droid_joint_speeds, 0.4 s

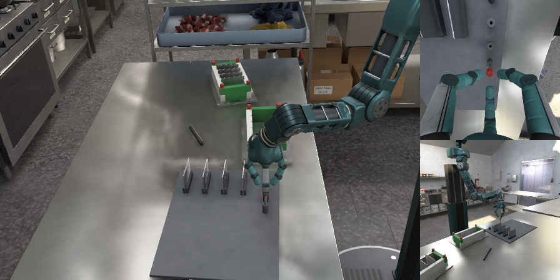R joints -34 15 90 -36 -87 -119, 461 175 120, 0 -1 -100, -85 52 0, 32, tips 0 -24 153, 21 12 153, -21 12 152. Torso joints 830. Base. Camera 490 1200 953, 9 -83 -55, -100 -7 -6

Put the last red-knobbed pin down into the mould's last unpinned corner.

[0.00, -0.02, -0.20, -0.01, 0.17, 0.13, 0.78, 0.000, 0.000, 0.000, 0.000, 0.000, 0.000, 0.000, 0.000, 0.000, 0.000, 0.000, 0.000, 0.000]
